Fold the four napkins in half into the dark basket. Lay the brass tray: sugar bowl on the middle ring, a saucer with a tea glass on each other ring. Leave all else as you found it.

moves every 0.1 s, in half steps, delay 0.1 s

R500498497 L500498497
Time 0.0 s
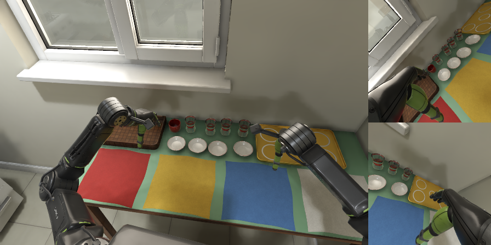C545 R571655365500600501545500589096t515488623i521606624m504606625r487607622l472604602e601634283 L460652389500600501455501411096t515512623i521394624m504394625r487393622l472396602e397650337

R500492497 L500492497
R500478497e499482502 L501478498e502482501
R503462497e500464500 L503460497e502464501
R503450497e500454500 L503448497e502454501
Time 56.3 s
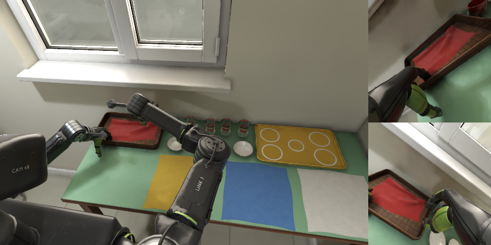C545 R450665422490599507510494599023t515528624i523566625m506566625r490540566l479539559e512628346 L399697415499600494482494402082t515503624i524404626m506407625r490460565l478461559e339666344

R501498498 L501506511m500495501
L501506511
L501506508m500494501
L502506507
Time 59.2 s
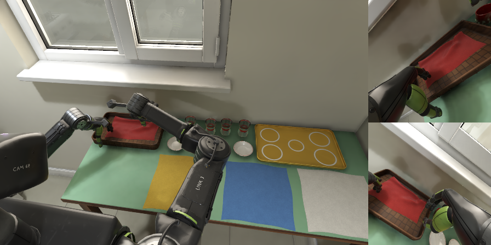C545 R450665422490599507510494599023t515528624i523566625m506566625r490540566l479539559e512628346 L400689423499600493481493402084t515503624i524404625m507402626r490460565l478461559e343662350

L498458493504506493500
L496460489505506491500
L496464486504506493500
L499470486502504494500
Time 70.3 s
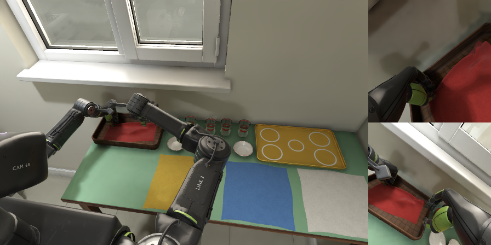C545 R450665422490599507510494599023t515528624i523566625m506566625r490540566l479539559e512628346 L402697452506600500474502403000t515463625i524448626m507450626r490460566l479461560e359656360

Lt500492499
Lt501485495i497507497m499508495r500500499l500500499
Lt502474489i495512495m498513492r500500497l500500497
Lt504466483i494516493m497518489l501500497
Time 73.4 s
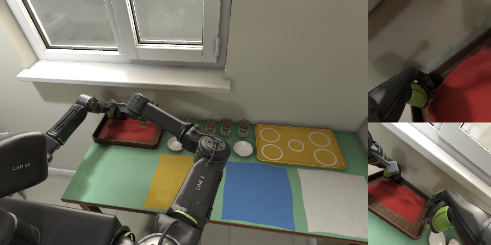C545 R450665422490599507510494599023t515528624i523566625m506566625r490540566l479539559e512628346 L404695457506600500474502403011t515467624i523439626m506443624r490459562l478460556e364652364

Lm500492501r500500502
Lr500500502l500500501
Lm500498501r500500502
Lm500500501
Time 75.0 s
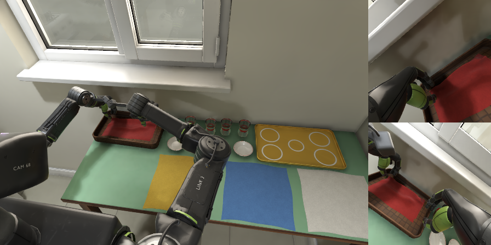C545 R450665422490599507510495599023t515528624i523566625m506566625r490540566l479539559e512628346 L402682452507600500475502403019t515470625i523436626m507436626r490460566l479461559e357651363

L487470470
L488474465500500497500
L486478464500500497500
L485482466500500497500
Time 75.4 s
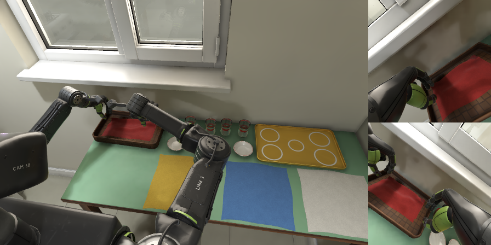C545 R450665422490599507510495599023t515528624i523566625m506566625r490540566l479539559e512628346 L400676446510599501475503403019t515470625i523436626m507436626r490460566l479461559e350652360

L487484467500500497500
L490486469
L490490472498500499500
L495492482
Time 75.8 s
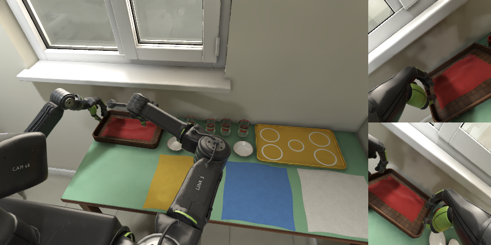C545 R450665422490599507510495599023t515528624i523566625m506566625r490540566l479539559e512628346 L396674439512599501475504403019t515470625i523436626m507436626r490460566l479461559e344654357

hold
hold
R504498495t500498500i500502500m500501500 L504498495
R515498486t500486500i500514500m500513500 L513498485t500512500i500488500m500488500
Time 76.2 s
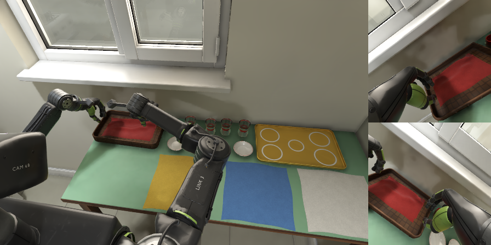C545 R450665422490599507510495599023t515528624i523566625m506566625r490540566l479539559e512628346 L396673438512599500475503403019t515470625i523436626m507436626r490460566l479461559e343654356

R528498477t500480500i500520500m500520500 L525496474t500523500i500480500m500478500
R538498469t500483500 L537496464i500480500
R543498463499500502500m500509500 L543498458m500488499
R548500460 L548500454
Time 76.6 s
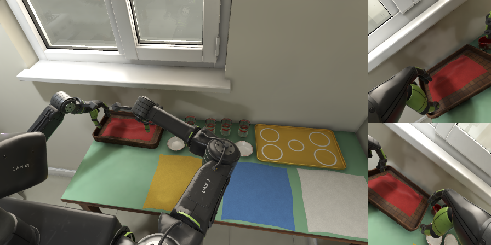C545 R456666417490599507510494599061t515509624i523585625m506585625r490540566l479539559e518629343 L402673432512599500475503403060t515491625i523416626m507416626r490460566l479461559e343656355

R551502457 L552498450
R555504453497502500500 L556498445
R558504450 L557500444
R559504448 L560500441
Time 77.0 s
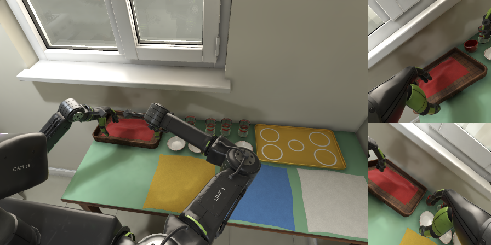C545 R468666408489599506511495599064t515507624i523586625m507587625r490540566l479539559e529629335 L413673421512599500475503403065t515493625i523414626m507413625r490460566l479461559e346660354

R557506447499500502500 L561502439e528512501
R559508445 L563502438498498499500
R559510445499502502500 L563502438
R557512444 L563504438
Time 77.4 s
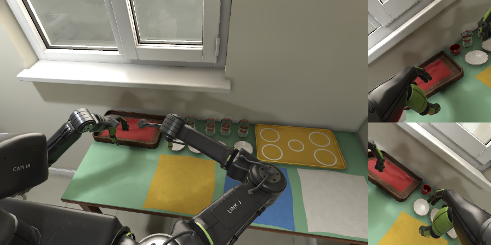C545 R481668396489599506511496599064t515507624i523586625m507587625r490540566l479539559e542630323 L427674408513599500476503403065t515493625i523414626m507413625r490460566l479461559e352663353

R554514444 L563504438
R553514446497500500500 L561504439499500502500
R550514446497502500500 L557506441
R549516447499502502500 L556506443
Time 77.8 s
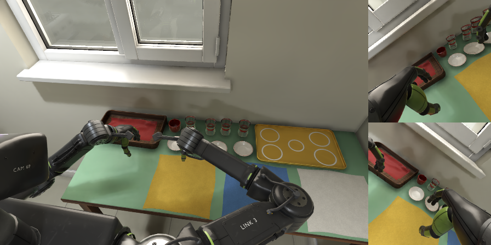C545 R493672384489599505512497599064t515507624i523586625m507587625r490540566l479539559e551629308 L440676394512599500476503403065t515493625i523414626m507413625r490460566l479461559e363667353

R545518449 L554508444e545508497
R541524451 L549516447e532498506
R535532454 L545524452e519488514
R533540457 L541532456e518490510
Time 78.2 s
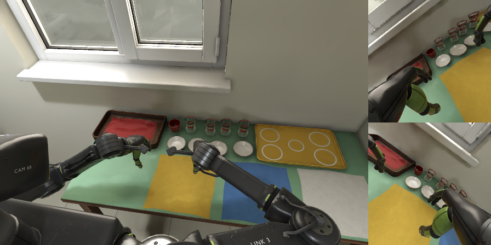C545 R503677373488599505513497599064t515507624i523586625m507587625r490540566l479539559e557627292 L452679383512599500476502403065t515493625i523414626m507413625r490460566l479461559e372668353

R530542460 L538536459e522502496
R525542463 L533538462
R521540467 L529536467
R517534472 L525532471
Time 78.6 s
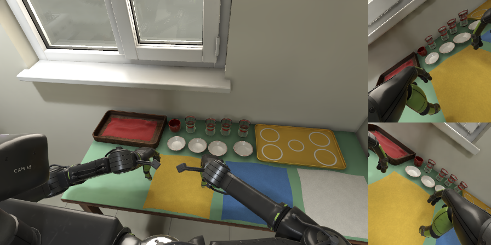C545 R509687365488599504513497599064t515507624i523586625m507587625r490540566l479539559e560626281 L461687374512599499476502403065t515493625i523414626m507413625r490460566l479461559e376669352

R513526477 L520524477
R506514487 L509512487
hold
hold
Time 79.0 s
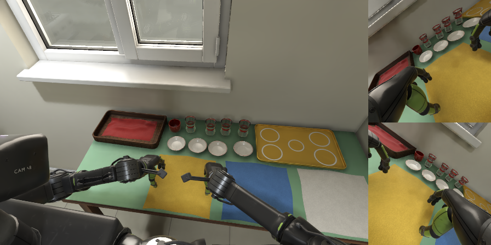C545 R512692361488599505513497599064t515507624i523586625m507587625r490540566l479539559e560625276 L464692370512599499476502403065t515493625i523414626m507413625r490460566l479461559e380671349

hold
R498498499 L498498499
hold
R496500499 L496500499
hold
R496498499
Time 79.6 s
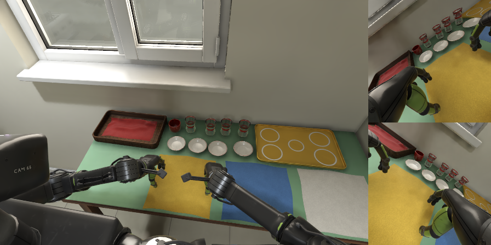C545 R512692362488599505513497599064t515507624i523586625m507587625r490540566l479539559e560626277 L464692370512599499476502403065t515493625i523414626m507413625r490460566l479461559e380672349

hold
hold
R498502499 L498502499
R498508499 L497508500
R497514500 L497514500
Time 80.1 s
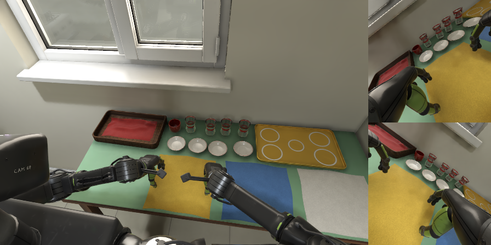C545 R512692362488599504513497599064t515507624i523586625m507587625r490540566l479539559e560626277 L464692371512599499476502403065t515493625i523414626m507413625r490460566l479461559e379672349

R499518502 L497518500
R500518500 L497520500
R498518499 L497518500
R498514499 L497514500
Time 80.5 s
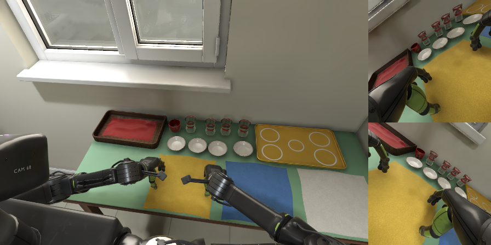C545 R512696362488599504513497599064t515507624i523586625m507587625r490540566l479539559e560627278 L464696371512599499476502403065t515493625i523414626m507413625r490460566l479461559e378673348

R498510499 L497512500
R498506499
hold
Lt500498500m500502500
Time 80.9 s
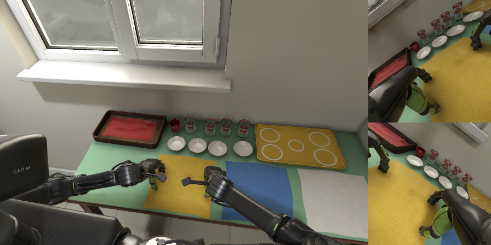C545 R512698362488599505513497599064t515507624i523586625m506586625r490540566l479539559e559628278 L464699371512599499476502403065t515493625i523414626m507413625r490460566l479461559e377674347

Lt500493500i500503500m500504500r500500498l500499498
Rt500506500i500495500m500495500 Lt500491500m500505500r500500497l501500497
R498504499 Lt500490500i500504500m500505500l501500497
R498502499i500495500 L498502499t500490499i500504499m500505499r500500497l501500497
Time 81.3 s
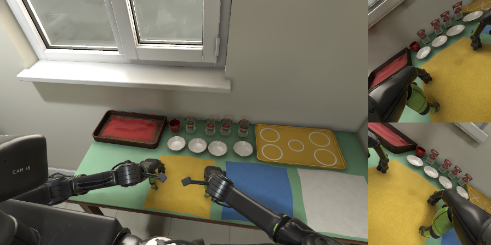C545 R512698362488599504513497599062t515507624i523584625m507586625r490540566l479539559e559628278 L464699371512599499476502403058t515490625i523416626m507417625r490460564l479461557e377674347

Ri500495500m500495500 Lt500491499i500505499m500505499r500500497
Rt500506500i500495500m500495500 Lt501490499i500505500m500505500l500500498
Ri500495500m500495500 Lt501490499i500505500m500505500r500500497l500500498
Rt500501500i500495500m500495500 Lt501490499i500505500m500505500l500500498
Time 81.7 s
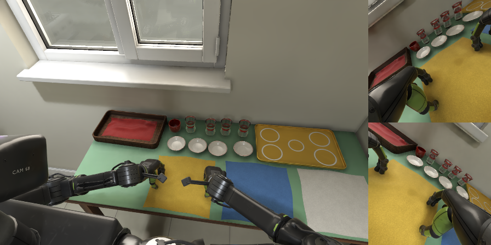C545 R512698362488599505513497599056t515509624i523577625m507582625r490540566l479539559e559628278 L464699371512599499476502403046t515484624i523422625m507423624r490460561l479461555e378674347

Ri500495500m500495500 Lt500497500i500505500m500504501r500500506l500500505
Ri500495500 Lt499498501i500504500m500504501
Rt500501500i500495500m499495500 Lt499498501i500504501m500504501
Ri500495500m499500500 Lt499496500i500504500m500505500l500500502
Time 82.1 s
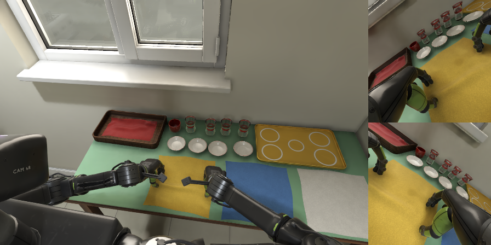C545 R512698362488599505513497599052t515508624i523571625m507579625r490540566l479539559e559628278 L464699371512599499476502403037t516480625i523428625m507427625r490460565l479461558e378674347

Ri500495500 Lt499495500i500505500m500506500
Ri500495500 Lt499494500i500506500
Ri500495500 Lt500494500i500505500m499506500
Ri500495500 Lt500493500i500506500m499506500
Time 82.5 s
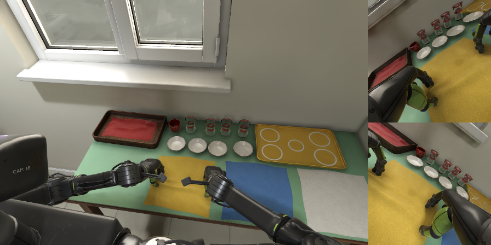C545 R512698362488599505513497599049t515508624i523565625m506580625r490540566l479539559e559628278 L464699371512599499476502403030t515478625i523434626m507431626r490460566l479461560e378674347

Ri500495500 Lt500492499i500506499m500506499
Ri500495500 Lt500492499i500506500m500507499
Ri500495500 Lt499493499i500505500
Ri500495500 Li500505500m500505500
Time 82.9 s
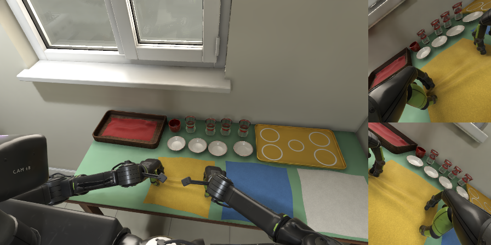C545 R512698362488599505513497599046t515508624i524559626m506580625r490540566l479539559e559628278 L464699371512599499476502403018t516472625i524441626m506438625r490460566l479461560e378674347

Ri500494500 Lt499498499i500506499m500504500
Ri500494500 Li500506500m500505500
Ri500494499 Li500505500m500505500
Ri500494499 Li500505500m500505500
